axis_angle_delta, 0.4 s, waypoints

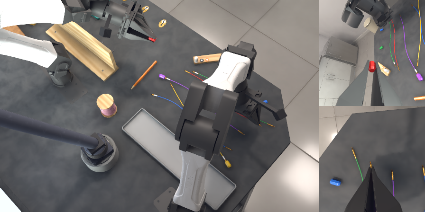R 387 -229 41, 4 -26 -97, -97 -24 2, 2. L 295 100 191, 51 -79 -35, -52 4 -85, 11. Camera -44 -473 1073, 22 40 -89, 77 -64 -9

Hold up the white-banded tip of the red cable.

right position: -0.6 2.3 3.8; rotation: 0.25 -0.05 -0.97 23.3; gripper: 0.0
left position: 0.0 0.0 0.0; gripper: 0.8
